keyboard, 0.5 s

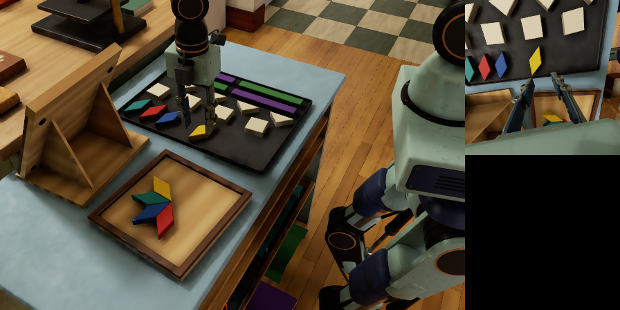R -77 607 734, 0 100 0, 93 0 -37, 44. Base. Camera 689, 0 70 72, 100 0 0

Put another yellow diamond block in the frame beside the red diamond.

> d9 f20 w43 e7
